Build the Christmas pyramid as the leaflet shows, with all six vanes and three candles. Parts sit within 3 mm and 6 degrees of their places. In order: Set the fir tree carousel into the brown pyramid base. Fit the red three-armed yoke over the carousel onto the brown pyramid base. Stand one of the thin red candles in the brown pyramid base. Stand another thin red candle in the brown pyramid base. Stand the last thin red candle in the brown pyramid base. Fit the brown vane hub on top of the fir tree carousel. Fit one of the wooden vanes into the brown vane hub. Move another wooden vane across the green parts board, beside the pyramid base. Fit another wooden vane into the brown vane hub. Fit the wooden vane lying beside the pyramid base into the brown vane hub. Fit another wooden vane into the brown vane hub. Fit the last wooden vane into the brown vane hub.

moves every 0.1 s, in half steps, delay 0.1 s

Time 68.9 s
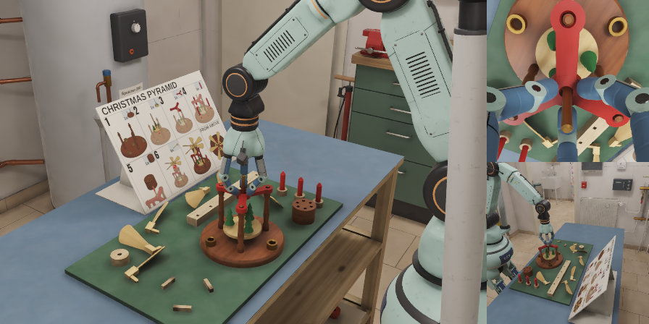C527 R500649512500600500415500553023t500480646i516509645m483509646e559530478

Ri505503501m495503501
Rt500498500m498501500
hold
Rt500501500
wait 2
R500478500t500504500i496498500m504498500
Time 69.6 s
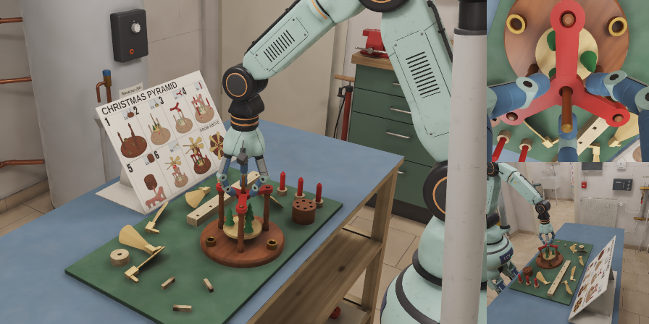C527 R500649512500600500415500553036t500474646i523513647m477513647e559530478

R500454500t500504500
R503440503500502500500t500504500i496498500m504498500
R507444512500510500500t500501500i499499500m501499500
R524462543502538501500t500504499i494497498m506497498
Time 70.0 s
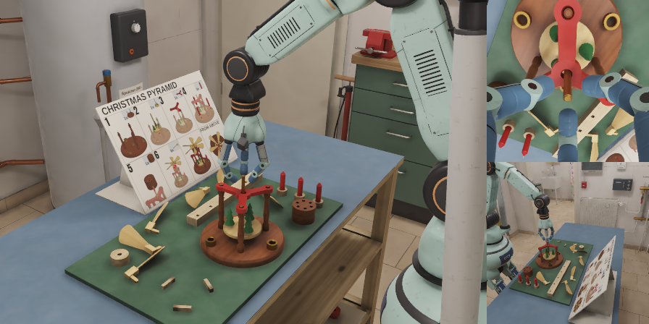C527 R501639512499600500416500554028t500478646i519511647m481511647e563528476

R543484573504564501500t500502500i498499500m502499500
R560506586503576503500t500504499i494497498m506497498
R570522587503578505500t500499501i501500501m499500501
R577532578503576505500t500504499i495497498m505497498
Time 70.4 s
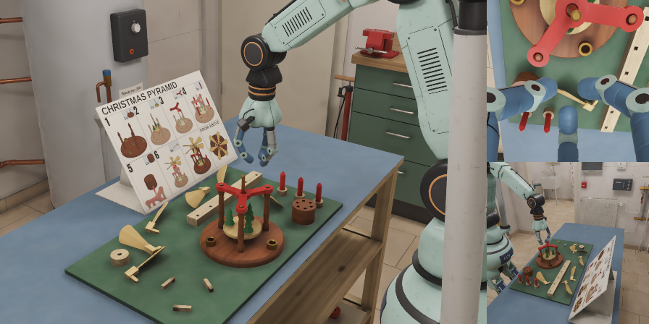C527 R511637528498600502450497587020t500481646i515509646m485509646e568526478

R581540571503572503500t500499501i502501501m498501501
R584544565503572505500
R586546560503570505500t500498501
R589550556503568505500
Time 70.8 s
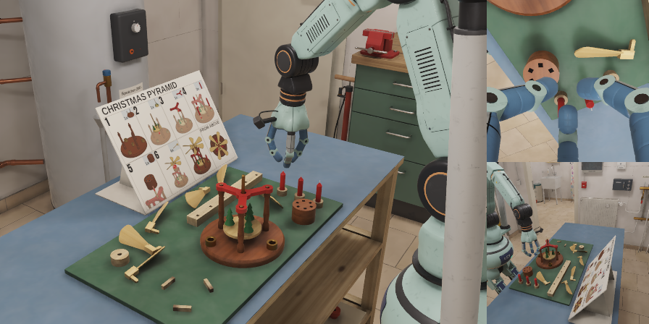C527 R529646543496600505503495600021t500481647i516509646m484509646e570527484

R587550554503566505500
R573546544503556505500
R556542529503540505500
R535540517503524503500
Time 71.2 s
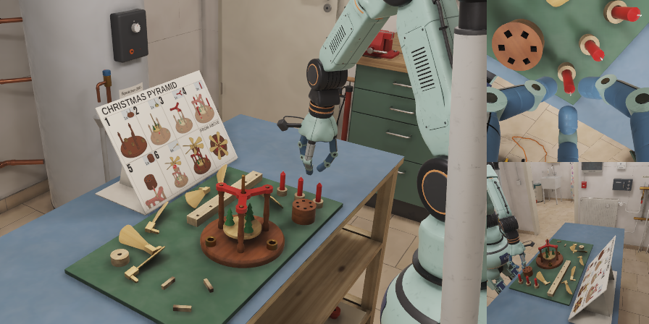C527 R546656554495600508547495588022t500481647i516510646m484510646e572530492

R518536509502512501500
R505522503501504498500
hold
hold
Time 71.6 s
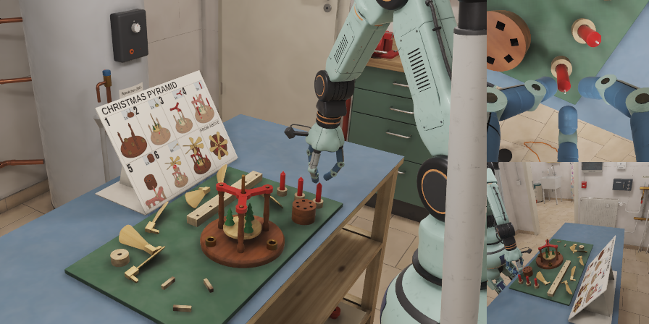C527 R550662555496599509555495584022t500481647i516510646m483510646e572532497

hold
R502518499
R505538497499500502500
R504540499
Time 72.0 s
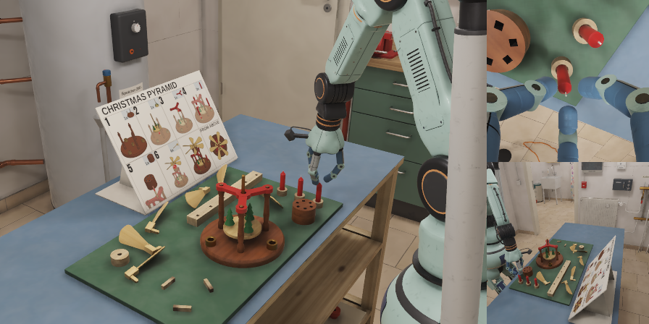C527 R550665555495599509555495584022t500481647i516510646m483510646e571533497

R502530501
R501518498
hold
R500500500
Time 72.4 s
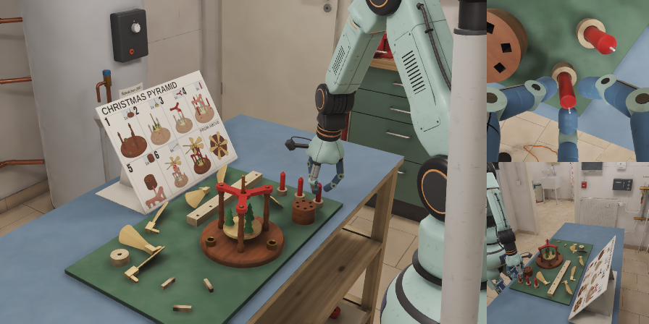C527 R551670555495599509555495584022t500481647i516510646m483510646e570536502

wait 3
Rt500505500i496498500m504498500
hold
Rt500506500i496498500m504498500
Rt500506500i496497500m504497500
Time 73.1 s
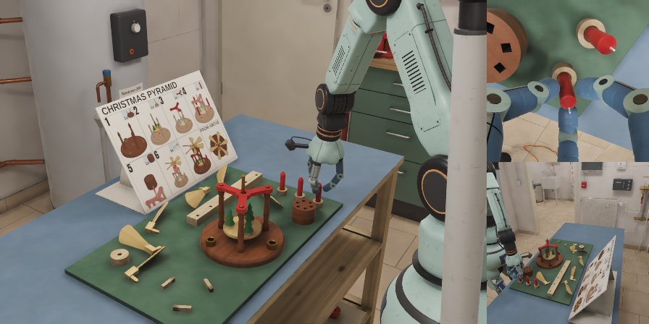C527 R551670555495599509555495584017t500484647i514508647m486508647e570536502

Rt500505500i496497500m504497500
Rt500501500i499500500m501499500
Rt500505497i494496496m507496496
Rt500510494i488493492m513493492
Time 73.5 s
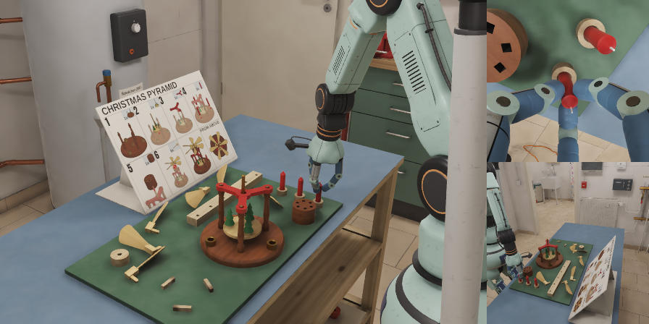C527 R551670555495599509555495584011t500488648i512507647m488507647e570536502

Rt500514492i484490489m516490489
Ri484491490
Ri485492491
hold
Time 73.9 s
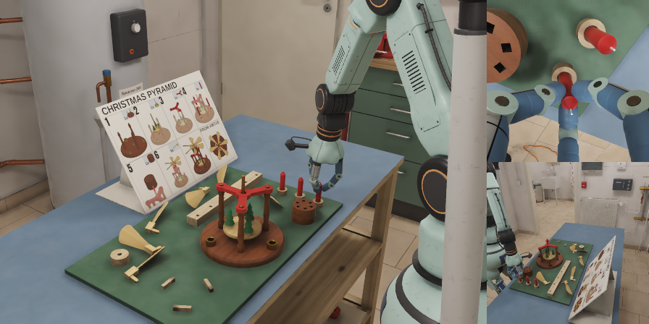C527 R551670555495599509555495584008t500489646i511506646m489507646e570536502

hold
R500488500
R500474500
R500468500
R500472500
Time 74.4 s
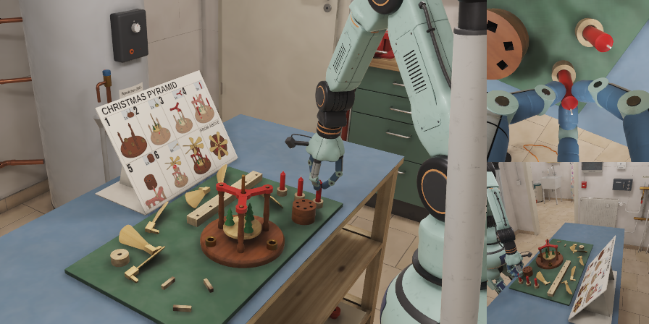C527 R551668555495599509555495584008t500489646i511506646m489507646e570534500

R500484500
hold
hold
R491482479500494500500
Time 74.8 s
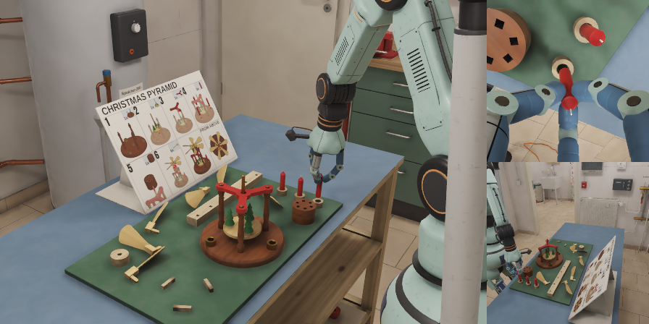C527 R551664555495599509555495584008t500489646i511506646m489507646e572533497

R479464455500488500500
R467450427501482498500
R459446411501476498500
R453452401498474499500
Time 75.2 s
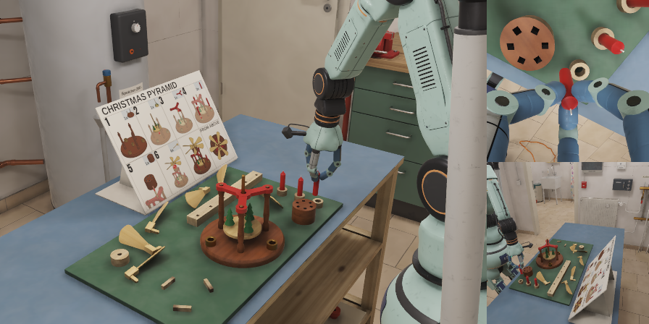C527 R546657546495599509548494588008t500489646i511506646m489507646e573528488

R449462394498476499500
R448474391498476499500
R446482389498474499500
R446494389498472501500
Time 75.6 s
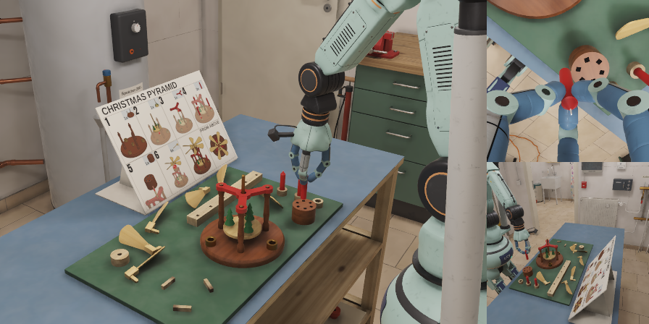C527 R535648524494599508531494595008t500489646i511506646m489507646e578522472

R447504393498472501500
R452518413496476501500
R459532442496482501500
R468542473498490499500
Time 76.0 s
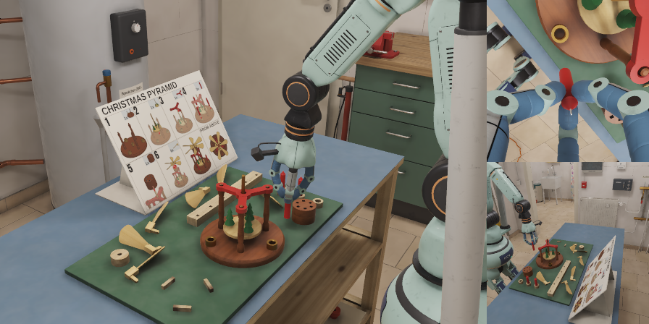C527 R524649502493600507511494599008t500489646i511506646m489507646e579521467

R474544497
R477542509
R482536512
R490522508
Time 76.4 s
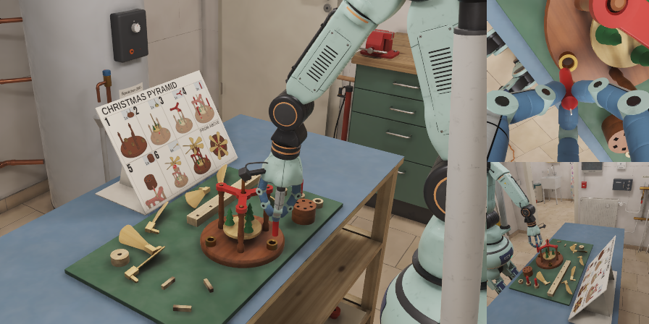C527 R518658499493600506507495600008t500489646i511506646m489507646e569525472

hold
hold
hold
R502506499499498502500
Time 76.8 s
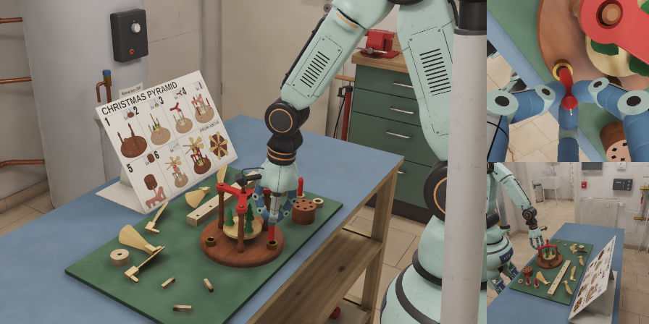C527 R517661500493600505507495600008t500489646i511506646m489507646e566526474

R505512497
R504514499
R502514499
R500518500
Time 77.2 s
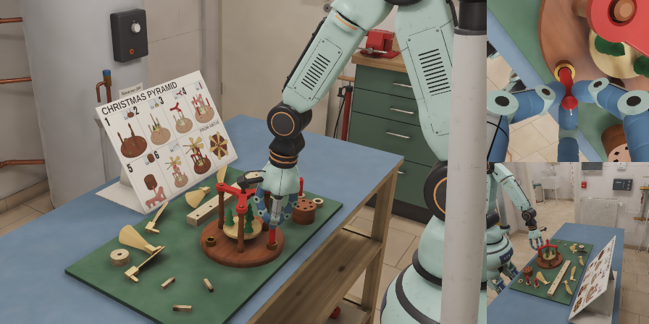C527 R518663500492600505506495600008t500489646i511506646m489507646e565527475

R500518500
R500510500
Rt500512494i484493491m515490490
hold
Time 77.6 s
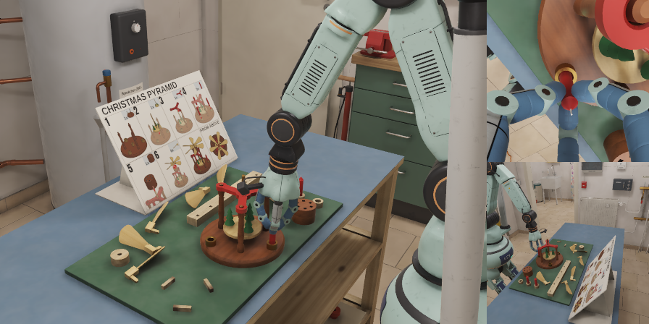C527 R518666500492600505506495600008t500489646i511506646m489507646e562528476

hold
Rt500506497i492496496m508495496
Rt500500499i500499500m501500500
Rt500498500i502501500m498501500
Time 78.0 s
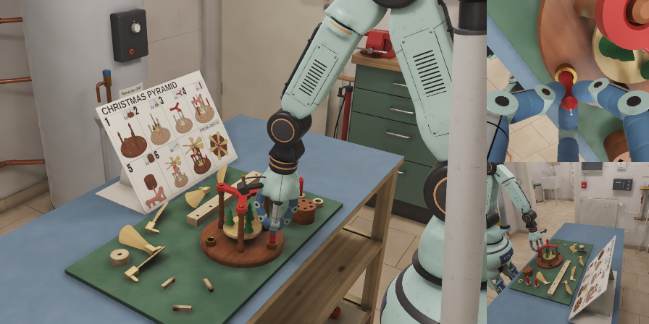C527 R518666500492600505506495600009t500489646i511507646m489507646e562528476

R500502500t500496500i503502500m497502500
Rt500494500i505503500m495503500
Rt500494500i505503500m495502500
Ri503501500m498501500
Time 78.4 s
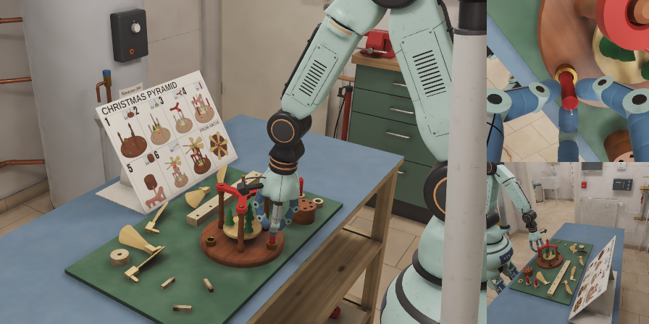C527 R518666500492600505506495600019t500483646i515509646m485509646e562528476

hold
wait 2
R500478500
R504454499
R518434494
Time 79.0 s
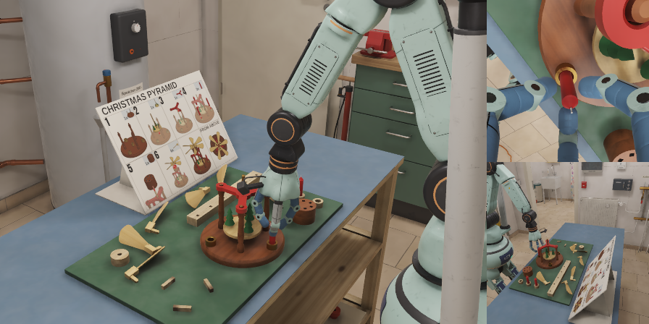C527 R518664500492600505506495600023t500480646i517509646m484510646e564527475

R532424498498504499500
R534434536494512500500
R531456580492520500500
R524474606492524498500
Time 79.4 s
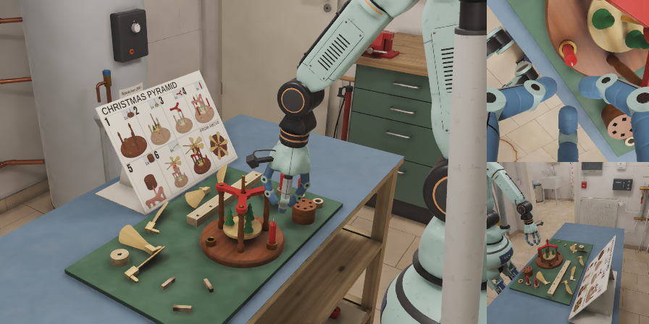C527 R523650502491600504510497599023t500480646i517509646m484510646e578522469

R525486610493524496500
R527496612493524496500
R527504610492522498500
R525514610494522498500
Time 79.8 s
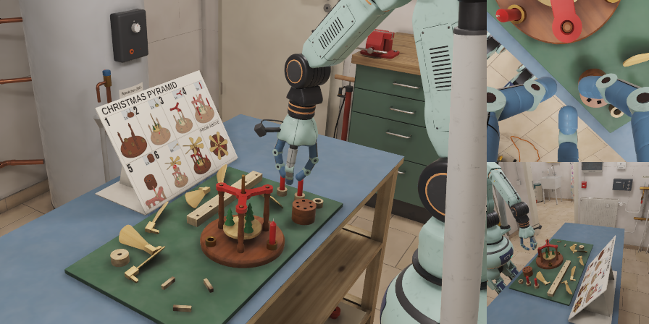C527 R529646525492600498528504596023t500480646i517509646m484510646e575524476

R525520610495522497500
R524530607495522497500
R523540601495522497500
R518544581497520497500
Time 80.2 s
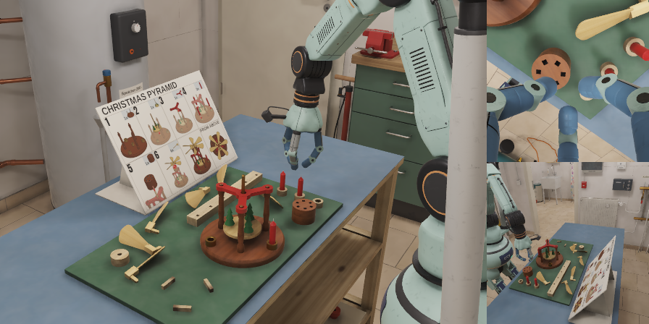C527 R535650549493600494544509590023t500480646i517509646m484510646e570531493

R513544559497516497500
R507542535498510499500
R504538516
R500522506
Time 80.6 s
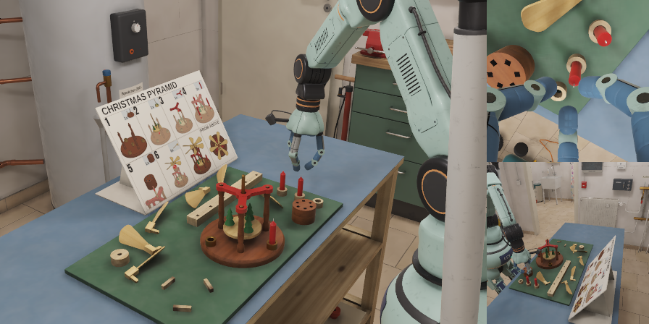C527 R538659562494599490554511583023t500480646i517509646m484510646e567540506

hold
hold
hold
R503520497501500498500
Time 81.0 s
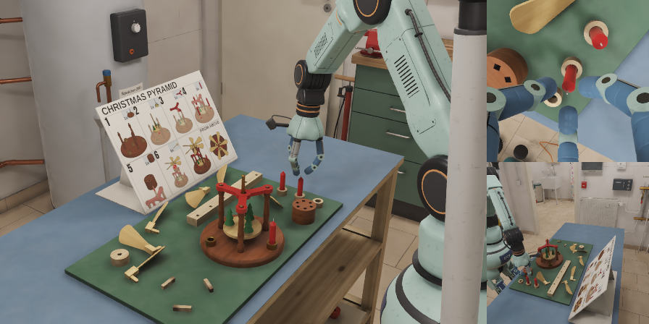C527 R538662563494599491554511583023t500480646i517509646m484510646e566541508

R507540496
R505542497
R502532499
R501518498
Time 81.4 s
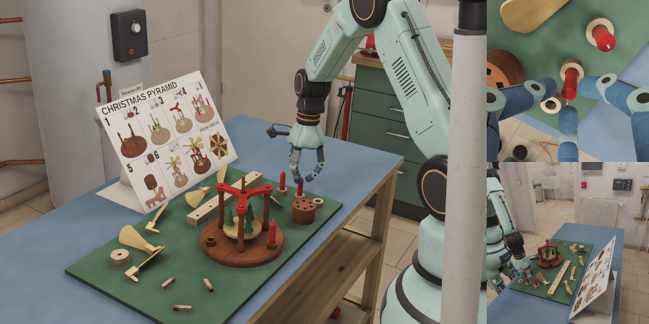C527 R539669563494599491554510583023t500480646i517509646m484510646e565544511

hold
hold
hold
Rt500504500i496499500m504498500
hold
